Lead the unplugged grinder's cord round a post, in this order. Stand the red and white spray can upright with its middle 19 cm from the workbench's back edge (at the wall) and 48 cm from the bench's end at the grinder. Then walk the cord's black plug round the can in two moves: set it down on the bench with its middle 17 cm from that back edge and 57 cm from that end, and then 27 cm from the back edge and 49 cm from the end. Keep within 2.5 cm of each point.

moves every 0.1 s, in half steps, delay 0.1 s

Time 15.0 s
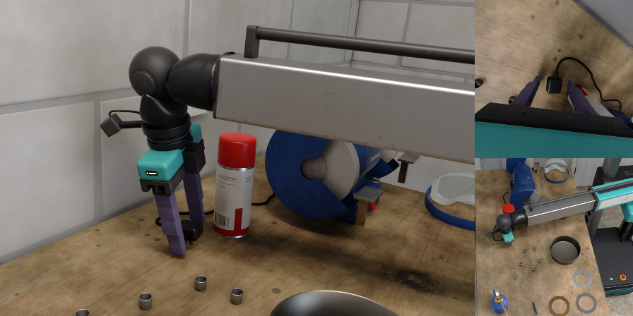C518 R489595420517596521528474593072e500528396

R499498502500500500460
R500500500500500500490
R500500500500500500490
R500500500500500500490
hold
hold
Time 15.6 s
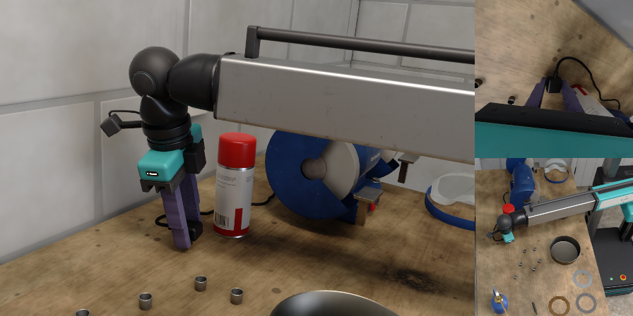C518 R489595420517596522527474593040e500528396

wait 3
R514490490500490500500
R528482482498478499500
R537482480500470500500
R541492481500466500500
R543498486501464498500
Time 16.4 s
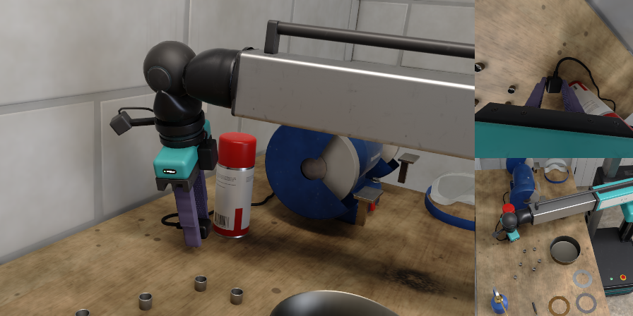C518 R493592417514596524515474596040e507526392

R545498489501464498500
R546498496500464500500
R546500502500464500500
R545500506498464499500
R542500509500464500500
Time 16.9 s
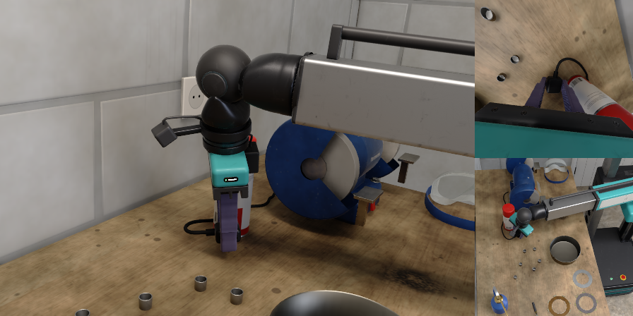C518 R505592415506596527483474595040e525526387

R539498514500462500500
R539500521501464498500
R534502523500466500500
R527508520500470500500
R520512516500480500500
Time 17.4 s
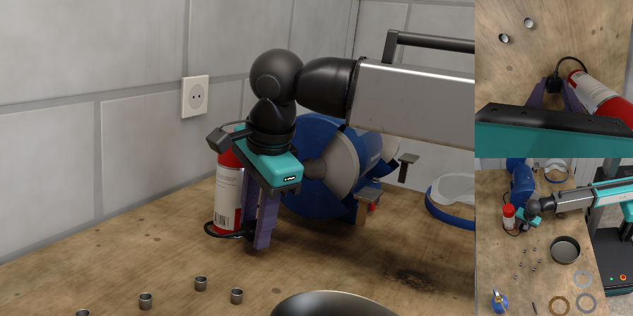C518 R516592419497596527452475584040e541526390

R513516511500488500500
R507510505
hold
hold
hold
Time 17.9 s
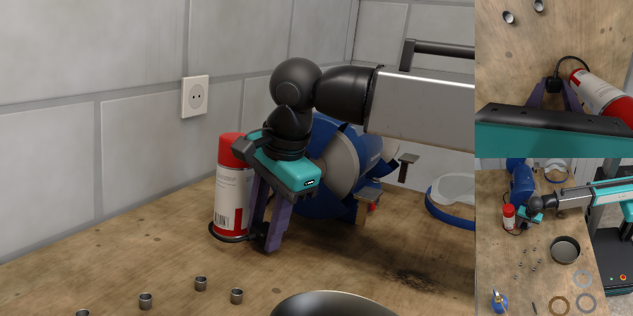C518 R519595422494596527444474578040e546528392

R500502500500500500510
R499502502500500500503
R499500502500500500506
hold
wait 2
R501500498500500500505
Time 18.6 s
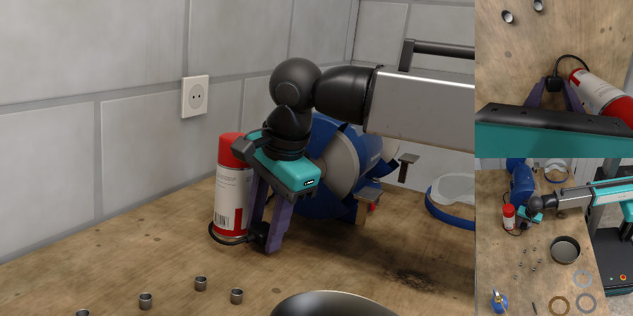C518 R519595422494596527443474578046e546528393

hold
R498500499500500500503
hold
R500498500500500500504
hold
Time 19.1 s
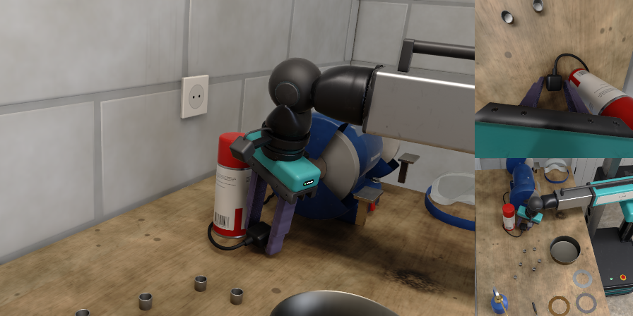C518 R519595422494596527444474578056e546528393

R500498500500500500503
hold
hold
hold
R503472491
R504442482
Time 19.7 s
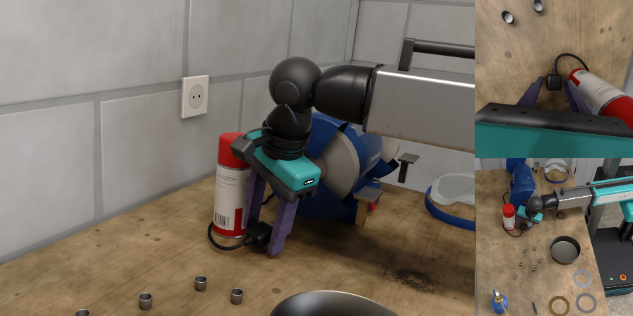C518 R519595422494596527444474578059e546528393

R507414475
R506402472
R506398472
R505404474
R506424479
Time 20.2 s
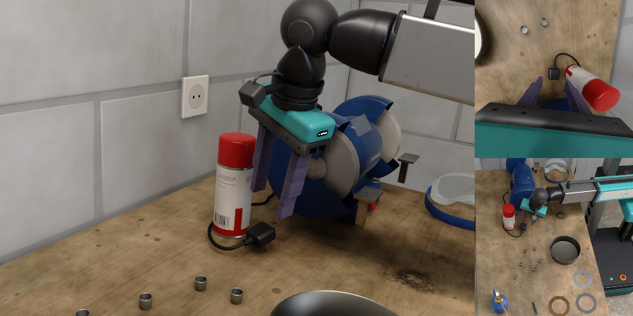C518 R520573416493596527444474578059e547510387

R504448484
R501472492
hold
R500500500
hold
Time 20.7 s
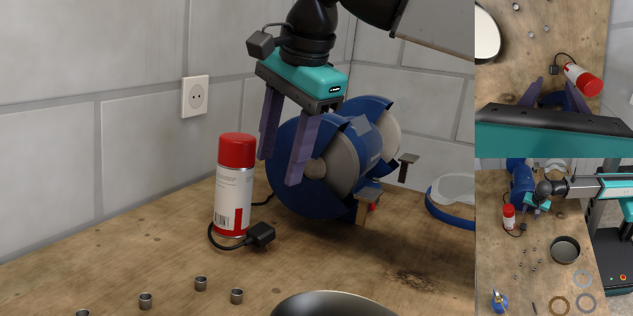C518 R521561412494596527444474578059e548499384

hold
hold
hold
hold
hold
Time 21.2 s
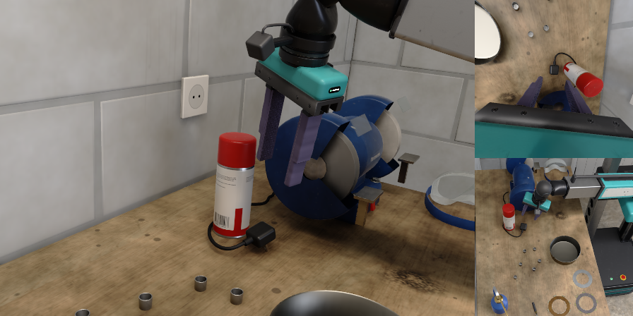C518 R521561412494596527444474578059e548499385

hold
hold
hold
hold
hold
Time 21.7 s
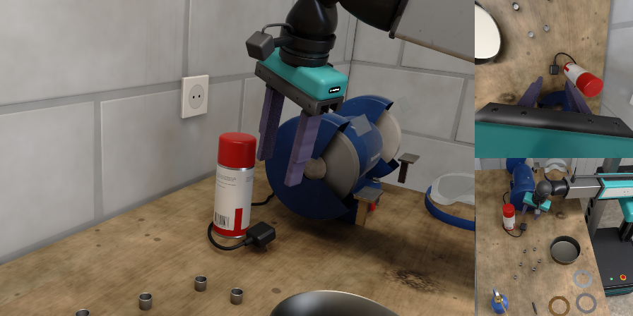C518 R521561412494596527444474578059e548499385

done
